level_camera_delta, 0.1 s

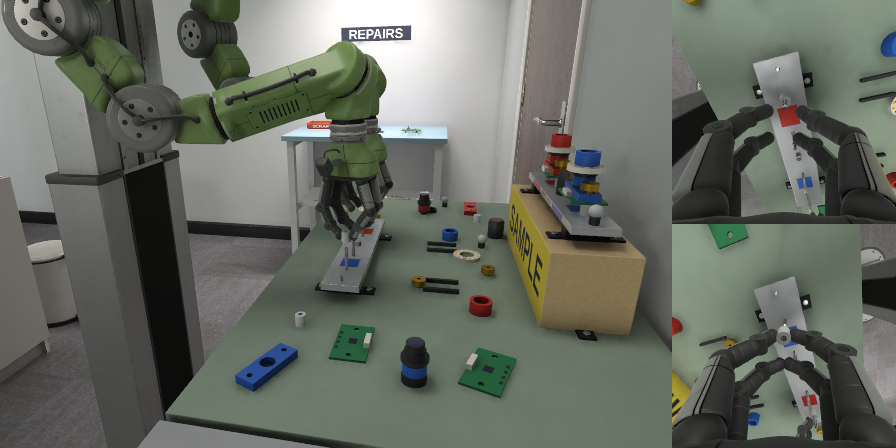R 21 264 742, 2 100 -1, -88 2 47, 10, tips 18 -13 146, 18 13 146, -18 6 144, -18 -6 144. L 54 278 936, 1 100 0, 89 -1 -46, 24, tips 18 20 146, 18 -20 147, -18 -19 146, -18 19 146. Base. Camera 366, -1 33 95, 100 2 0

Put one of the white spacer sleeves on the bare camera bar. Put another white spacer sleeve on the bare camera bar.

R498504501500498501490t500509496i500485494m500493497r500507497 L500497500500500500500t500499500i500500500m500500500r500500500 B500500500
